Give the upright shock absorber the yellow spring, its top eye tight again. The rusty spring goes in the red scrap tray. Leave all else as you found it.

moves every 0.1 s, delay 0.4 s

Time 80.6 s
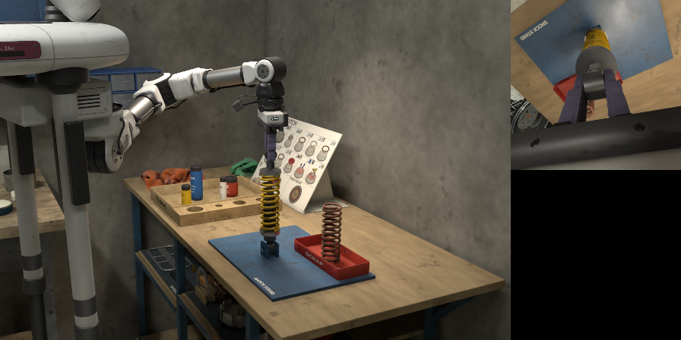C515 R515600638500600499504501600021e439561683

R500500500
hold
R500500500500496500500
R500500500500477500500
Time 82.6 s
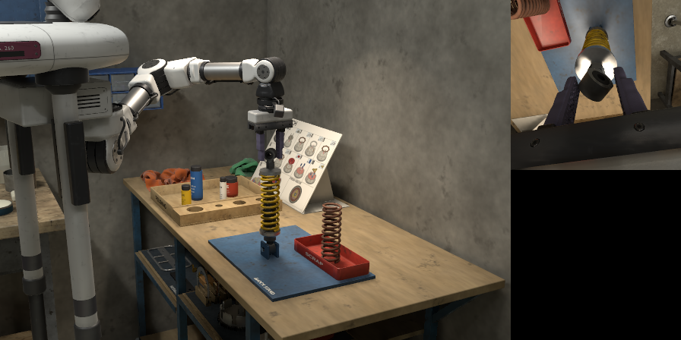C515 R515600638500600500422500438043e435550680

R500500500500440499500e500502501
R500500500499440499500e500500500
R500500500499440500500e500497499
R500500500499440500500e500499499
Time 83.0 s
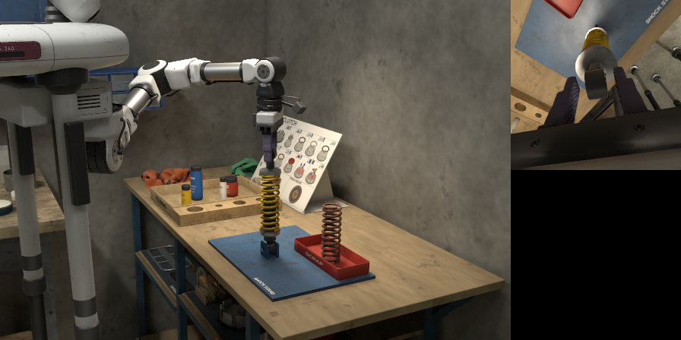C515 R515600638500600500494500400043e435551680

R500500500500440500500e500499499
R500500500500440500500e501503501
R500500500500440500500e500499500
R500500500500440499500e500502501
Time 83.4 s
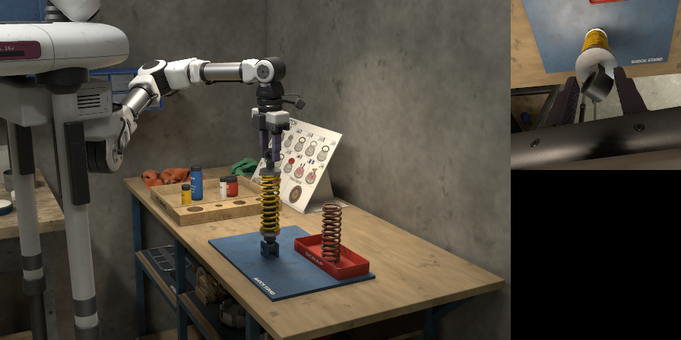C515 R515600638500600500570500429043e435550680

R500500500500440499500
R500500500499440499500e496488496
R500500500499444500500
R500500499499464500500
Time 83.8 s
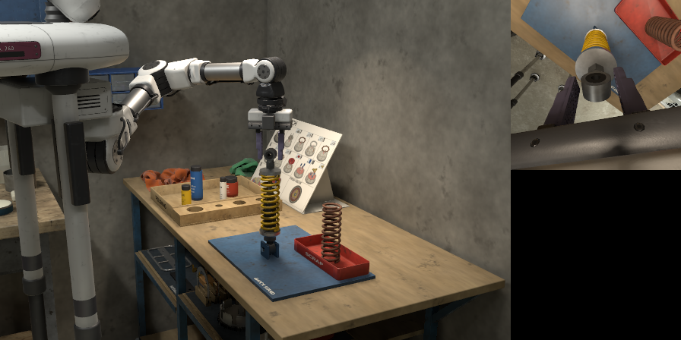C515 R515600638500600500600500504043e435550680

R500500500500485500500
hold
R500500500500500500469
hold
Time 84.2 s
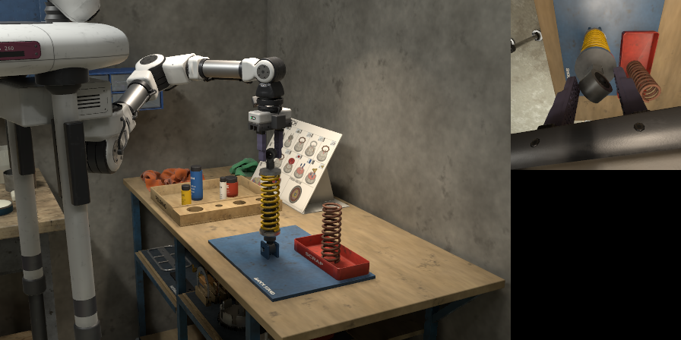C515 R515600638500600500572500569043e434545678

hold
hold
hold
hold
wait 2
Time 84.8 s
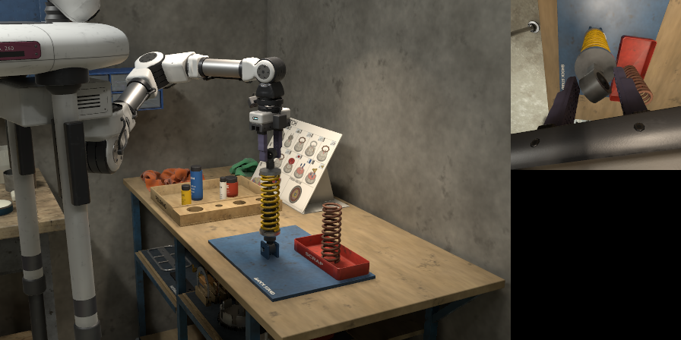C515 R515600638500600500570500571036e434545678

hold
hold
R500500501501523500500
R500500501501546500500
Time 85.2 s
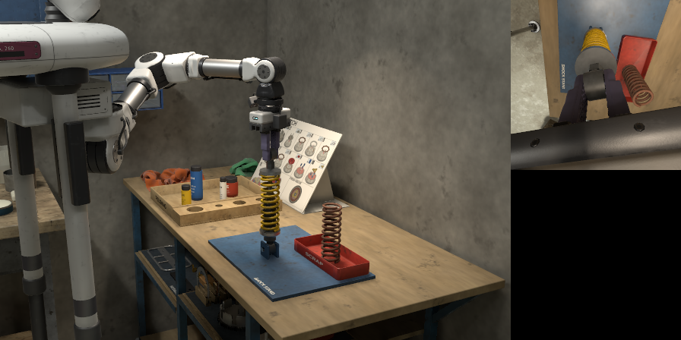C515 R515600638500600500571500571021e434545678

R500500501501559500500
R500500501501560500500e507523507
R500500501501560500500
R500500501501560500500
R500500501501560500500
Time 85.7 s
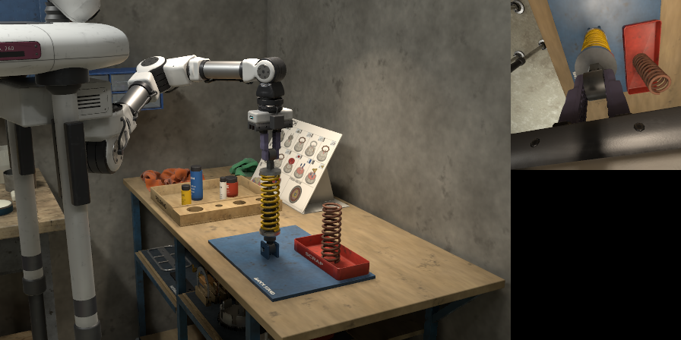C515 R515600638500600499596500528021e435550680

R500500501501560500500e502510503
R499500501501560500500e501503501
R499500501501560500500e500502501
R499500501501560500500e498498500
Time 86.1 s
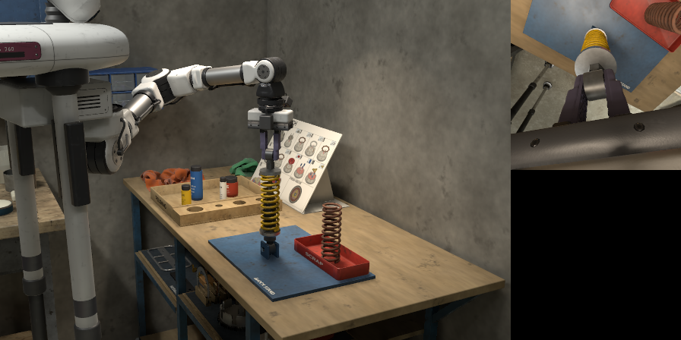C515 R515600638500600500585500447021e438558682

R499500501501560500500
R499500501501560500500e498495499
R499500501501560500500
R499500501501560500500e500500500
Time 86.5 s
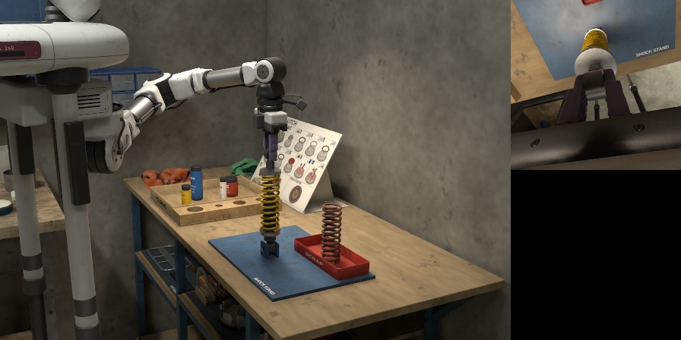C515 R515600638500600500517500402021e438560682

R499500501502560500500e499497499
R499500501502560500500
R499500501502560500500e499495499
R499500501501560500500e499498500
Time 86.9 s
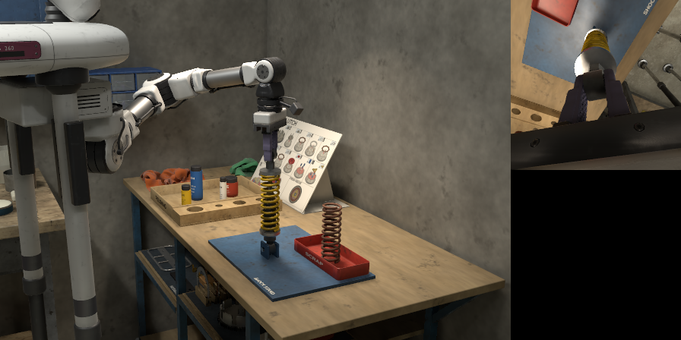C515 R515600638500600499438499421021e438560682

R500500501502560500500e498494499
R500500501502560500500e499499500
R500500501501560500500
R500500501501560500500e499498500
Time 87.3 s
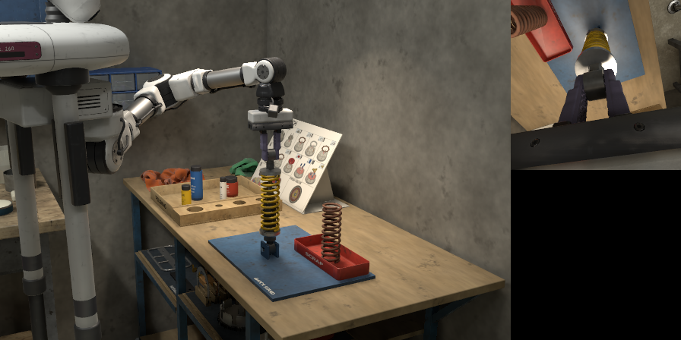C515 R515600638500600499400500493021e438559682

R500500501501560500500e498498500
R500500501501560500500e496495500
R500500501501560500500e499499500
R500500501501560500500
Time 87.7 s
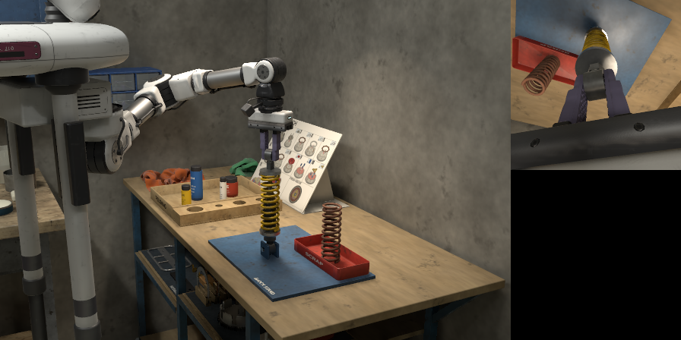C515 R515600638500600499428500569021e439560682

R500500501501556500522
R500500501501537500500
hold
R500500501501503500500
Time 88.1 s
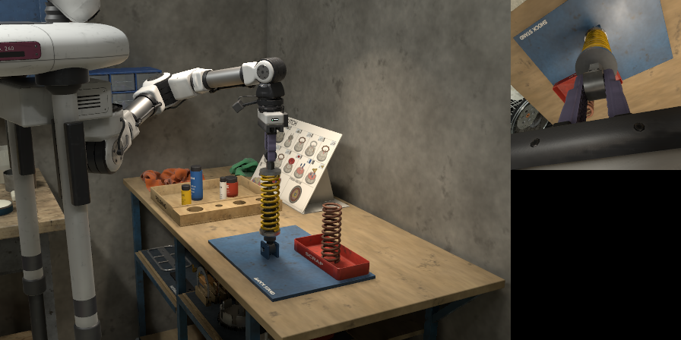C515 R515600638500600499503501600021e438560682

hold
hold
R500500500500496500500
R500500500500476500500
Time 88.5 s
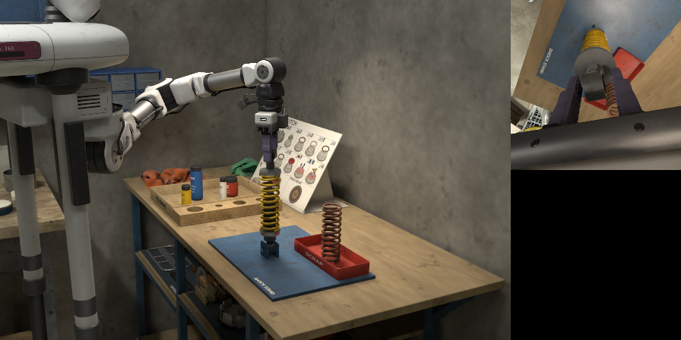C515 R515600638500600500535500593043e440563683

R500500500500455499500e495484497
R500500500500443499500
R500500500499441499500
R500500500499440500500
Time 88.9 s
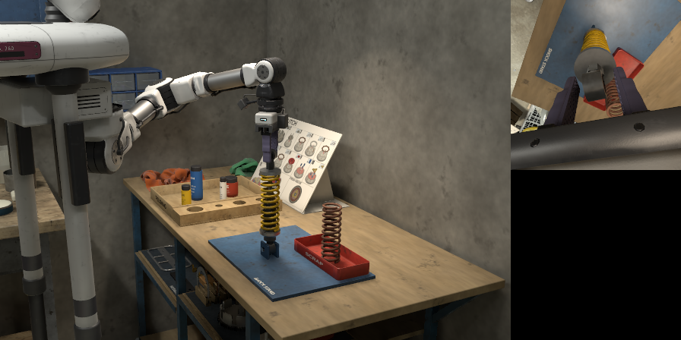C515 R515600638500600500524500597043e439562683

R500500500499440500500
R500500500499440499500e496487496
R500500500500440499500e497493498
R500500500499440500500e497495499
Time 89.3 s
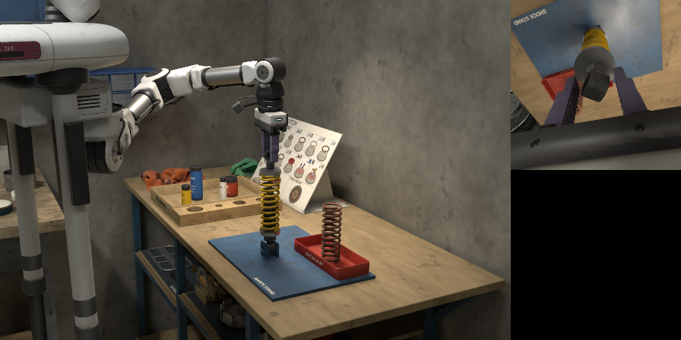C515 R515601638500600500447500585043e437555681

R500500500499440500500e500499500
R500500500500440499500e499499500
R500500500500440499500e501503501
R500500500499440499500e500500500
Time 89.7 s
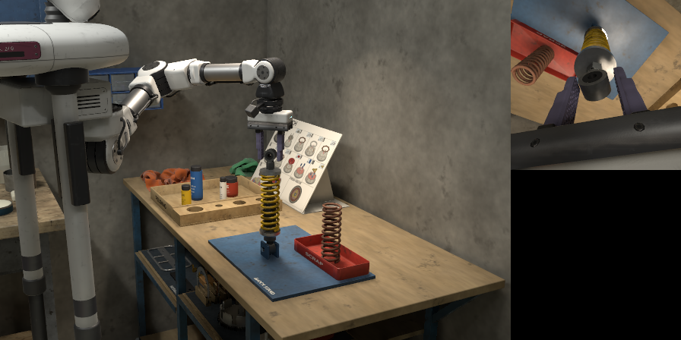C515 R515601638500600500401500517043e435550680

R500500500499440500500e501503501
R500500500499440500500
R500500500500440500500e501501500
R500499500500440499500e499498499
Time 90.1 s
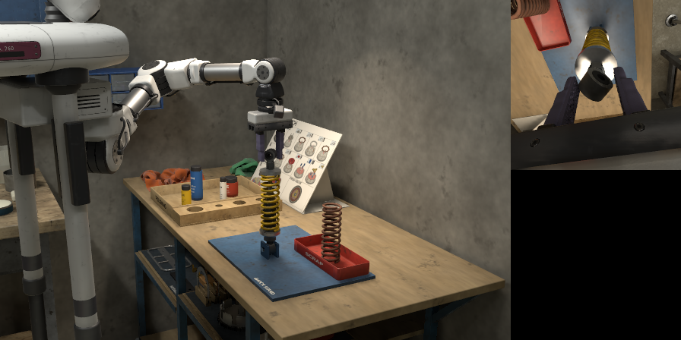C515 R515601638500600500422500438043e435551680

R500500500500440499500e501505502
R500500500499440500500e499499500
R500500500499440500500e502504501
R500500500500440500500e499497499
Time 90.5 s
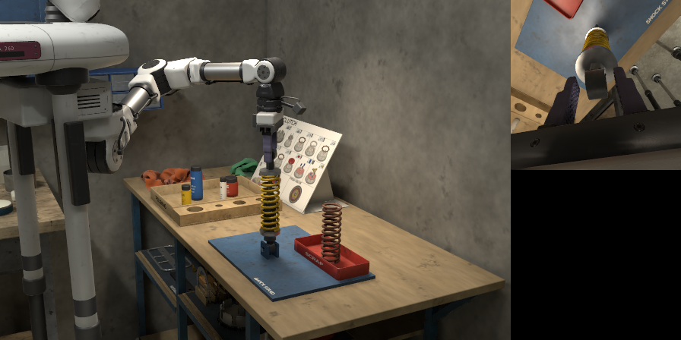C515 R515601638500600500494500400043e435550680

R500500500500440499500e500500500
R500500500500440499500e499498500
R500501500499440499500e500503501
R500500500499440500500e500500500
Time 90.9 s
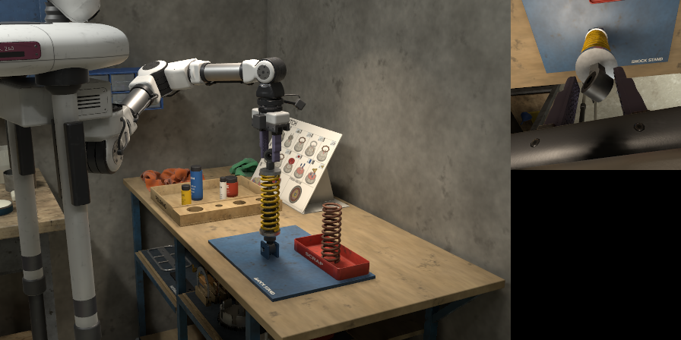C515 R515601638500600500570500429043e436551680

R500500500499440500500
R500499500500440500500e497487495
R500500500500444500500e499496499
R500500499500463500500
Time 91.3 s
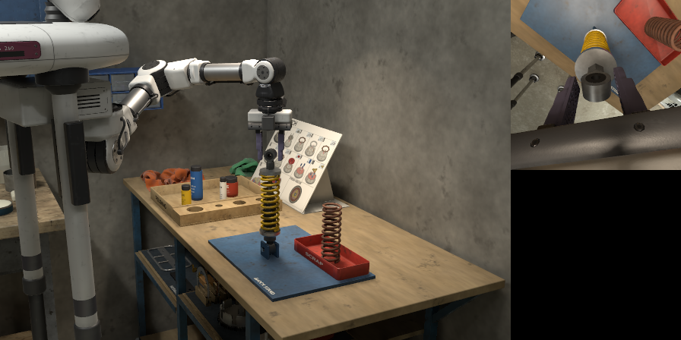C515 R515601638500600500600500504043e435551680

hold
R500500500500497500500
R500500500500500500469
hold
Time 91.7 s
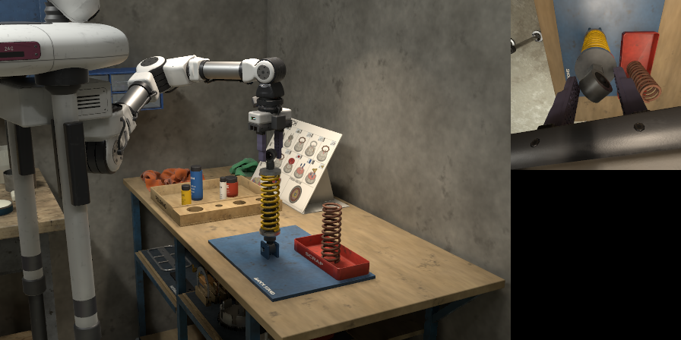C515 R515601638500600500572500569043e435548679

hold
hold
hold
hold
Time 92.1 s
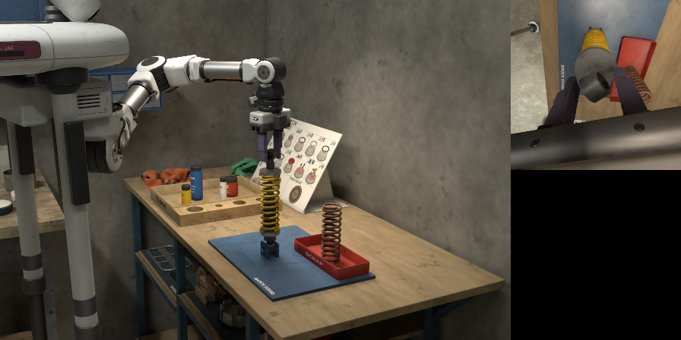C515 R515601638500600500570500571043e435548679

hold
hold
R500500501500523500500e502512504
R500500501500547500500
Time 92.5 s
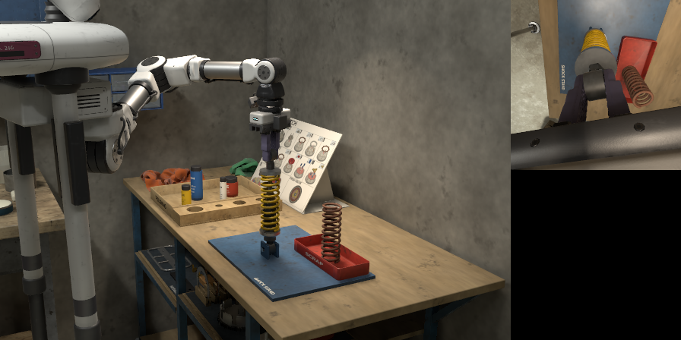C515 R515601638500600500570500571021e435548679

R500500501500559500500
R500500501500559500500
R500500501501560500500e507521505
R500500501501560500500
R500500501501560500500e501504501
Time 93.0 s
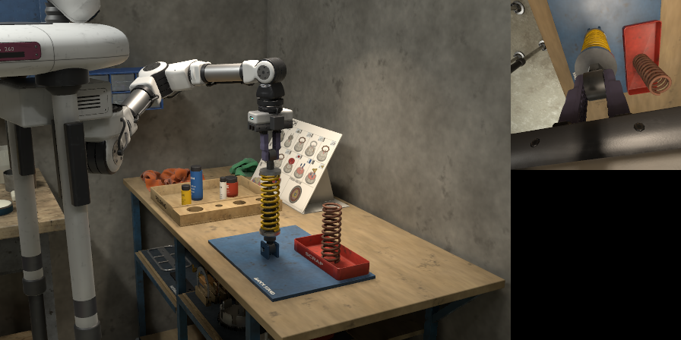C515 R515601638500600500596500527021e436553681

R499500501501560500500
R499500501501560500500e498494499
R499500501501560501500
R499500501501560500500e501501500
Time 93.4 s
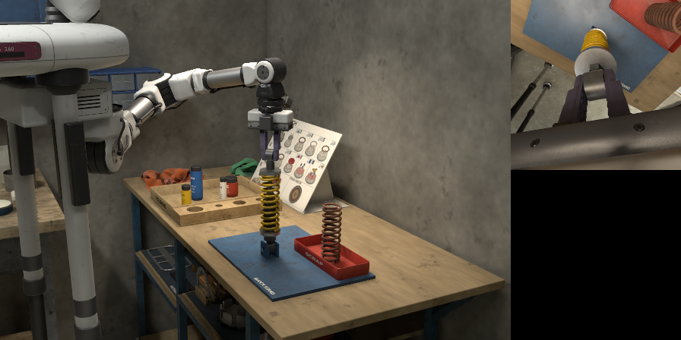C515 R515601638500600500585500447021e438560682

R499500501501560500500e500498499
R499500501501560500500
R499500501501560500500e498495499
R499500501502560500500
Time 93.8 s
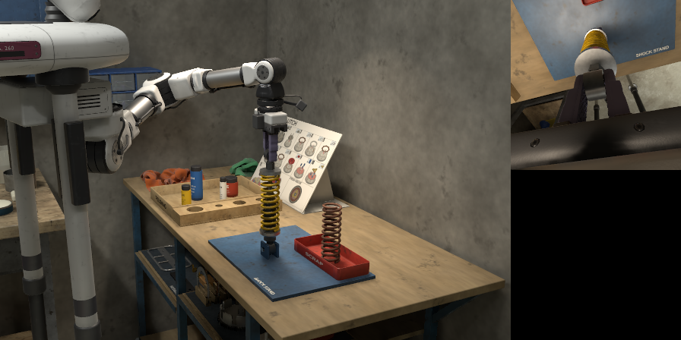C515 R515601638500600499518499402021e438560682

R499500501502560500500e501501500
R499500501502560500500e500498499
R499500501502560500500
R499500501502560500500e498494499
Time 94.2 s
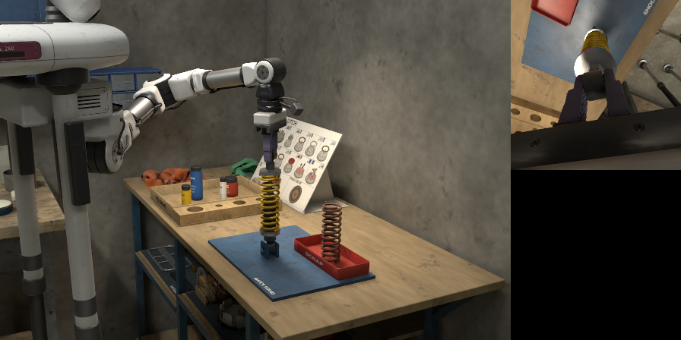C515 R515601638500600499439499421021e438559682

R500500501501561500500e499497500
R500500501501560500500e499495499
R500500501501560500500e499499500
R500500501501560500500
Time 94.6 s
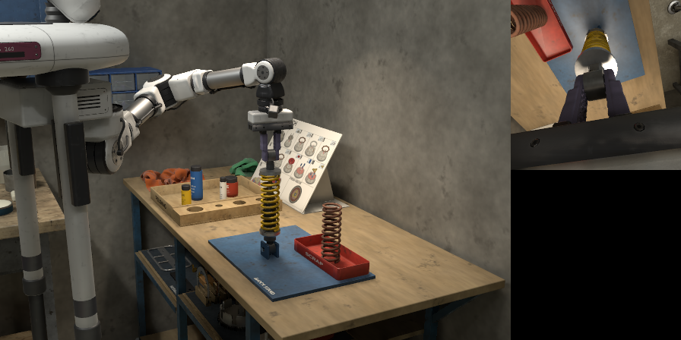C515 R515601638500600499400500493021e438560682

R500500501501560500500e499499500
R500500501501560500500e499499500
R500500501501560499500
R500500501501560499500
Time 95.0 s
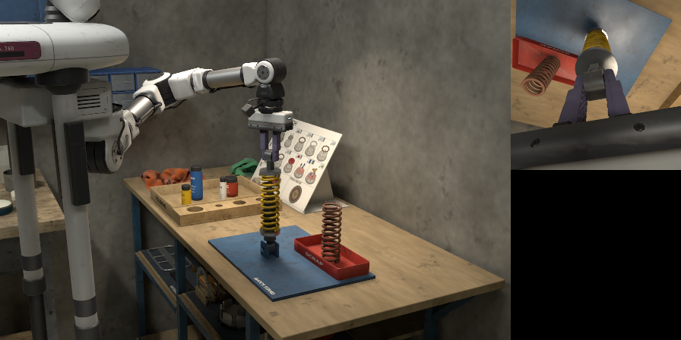C515 R515601638500600499428500569021e438560682

R500500501501556500522e503507501
R500500501501537500500
R500500501501516499500
hold
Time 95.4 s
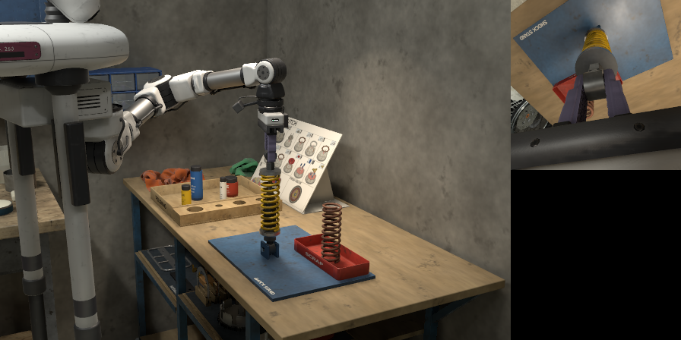C515 R515601638500600499503501600021e439563683

hold
hold
R500500500500496500500
R500500500500476500500
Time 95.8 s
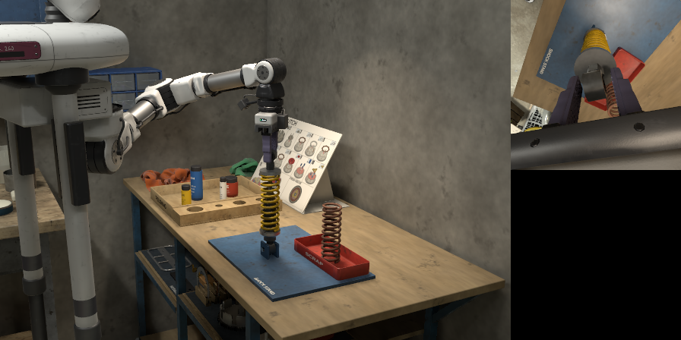C515 R515601638500600500536500593043e439563683

R500500500500455500500
R500500500499443500500e494480496
R500500500499440500500
R500500500499440499500
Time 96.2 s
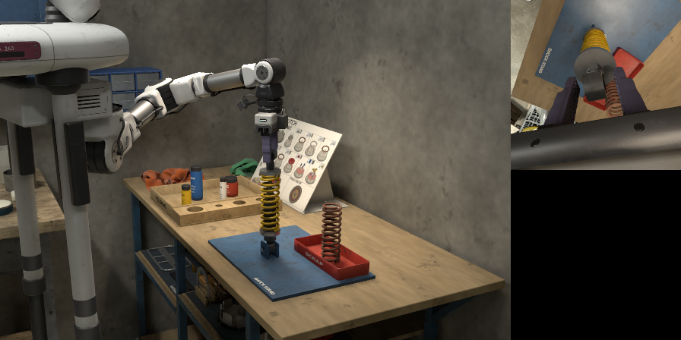C515 R515601638500600500524500597043e439562683

R500500500500440499500
R500500500499440500500
R500499500499440500500e498494498
R500500500499440499500e499499500
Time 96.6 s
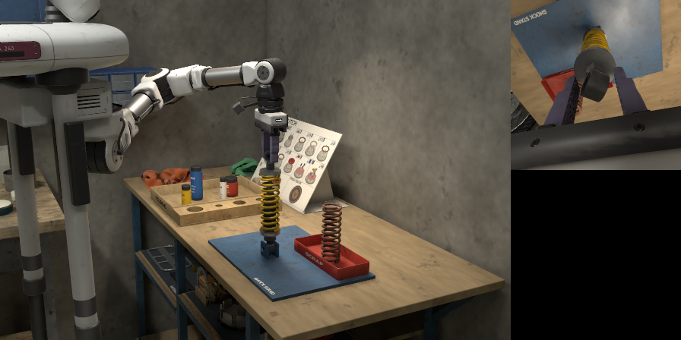C515 R515601638500600500446500584043e436554681

R500500500500440499500e502504501
R500500500500440500500e500500500
R500500499499440500500e501504501
R500500500499440499500
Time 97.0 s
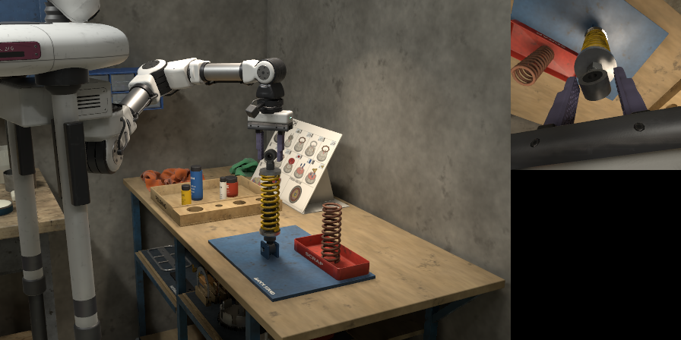C515 R515601638500600500401500516043e435551680

R500500500500440499500e500501501
R500500500500440500500
R500501500499440500500e502506502
R500500501499440500500e499500500
